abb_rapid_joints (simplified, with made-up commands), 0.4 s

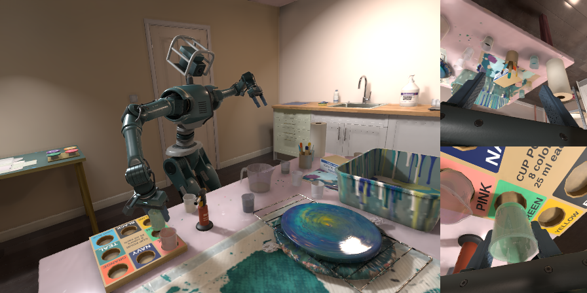R joints 79 90 -123 53 -47 73 33, 222 -667 82, -3 34 -94, -100 -8 0, 55. L joints 109 73 -83 132 89 -84 46, 408 246 389, 49 -13 -86, 26 97 0, 87. Torso joints 422. Base. Camera 742 -1253 539, -39 88 -26, 92 38 -7
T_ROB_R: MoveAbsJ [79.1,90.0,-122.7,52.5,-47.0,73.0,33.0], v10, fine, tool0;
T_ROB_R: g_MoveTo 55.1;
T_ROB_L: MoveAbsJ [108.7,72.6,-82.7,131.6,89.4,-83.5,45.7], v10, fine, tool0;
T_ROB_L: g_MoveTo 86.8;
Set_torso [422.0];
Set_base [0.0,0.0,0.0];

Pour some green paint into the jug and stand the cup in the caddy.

T_ROB_R: MoveAbsJ [72.2,84.9,-126.3,47.9,-36.7,68.9,27.8], v80, fine, tool0;
T_ROB_R: g_MoveTo 48.3;
Set_base [0.1,0.1,0.0];
